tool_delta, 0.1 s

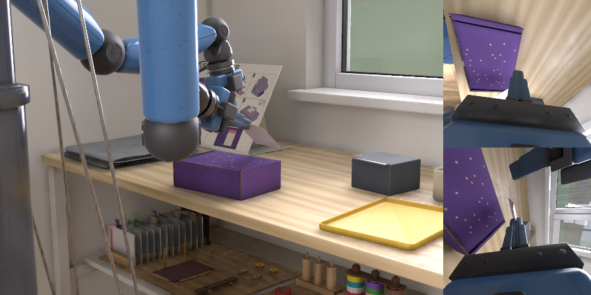R 46 231 1544, 63 42 65, 30 -91 30, 0. L 24 241 1657, 20 98 3, 66 -16 73, 0. Base. Camera 1166, 0 18 98, 100 1 0

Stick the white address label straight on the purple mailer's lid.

R533484481500503499499 L500500500500500500501 B500500500
